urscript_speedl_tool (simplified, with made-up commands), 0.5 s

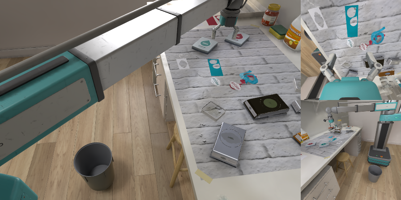R 288 463 793, 0 100 0, 100 0 -5, 70. Camera 1447, -1 72 70, 100 2 0

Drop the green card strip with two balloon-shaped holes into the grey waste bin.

speedl(in_tool([0.000, 0.001, 0.100, 0.00, 0.00, 0.00]), a=5)
rq_move(1)
